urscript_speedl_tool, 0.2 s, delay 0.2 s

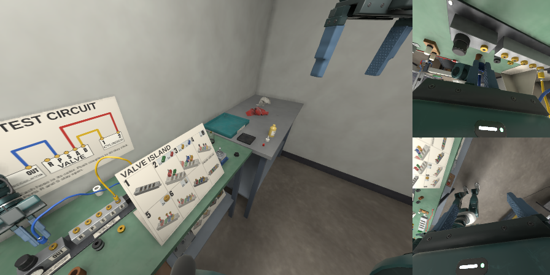R 265 36 285, 0 100 0, 99 0 13, 110. L -501 484 178, 56 77 -31, 48 1 88, 14. Base. Camera 1436, 0 55 83, 100 0 0

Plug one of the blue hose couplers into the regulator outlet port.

speedl(in_tool([0.000, 0.000, 0.000, 0.00, 0.00, 0.00]), a=5) # right
rq_move(0) # right
speedl(in_tool([0.022, 0.001, 0.023, 0.00, 0.00, 0.00]), a=5) # left
rq_move(254) # left
set_base([0.000, 0.000, 0.00])
